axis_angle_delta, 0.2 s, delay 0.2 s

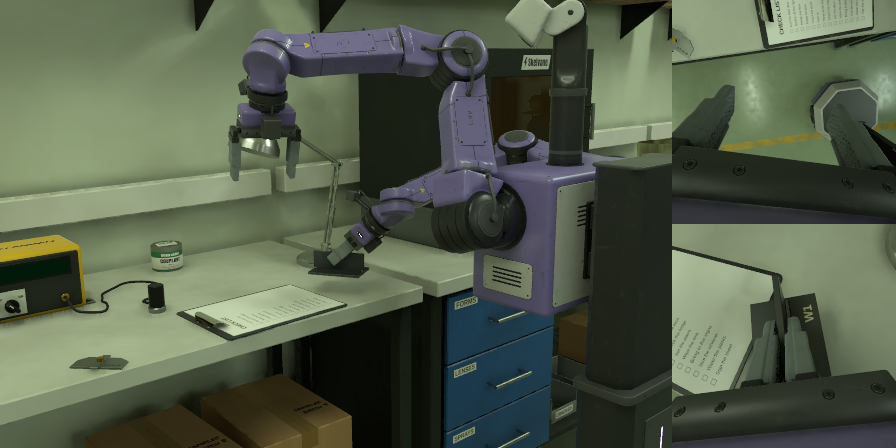R 591 129 83, 64 38 -67, 51 -86 0, 10. L 366 467 348, 28 -7 -96, -31 -95 -3, 94. Camera -734 1158 518, 77 -60 -21, -62 -79 -2

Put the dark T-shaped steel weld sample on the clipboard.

right position: 0.4 11.7 -0.2; rotation: 0.04 -0.09 0.99 4.7; gripper: 0.0
left position: 0.0 0.0 0.0
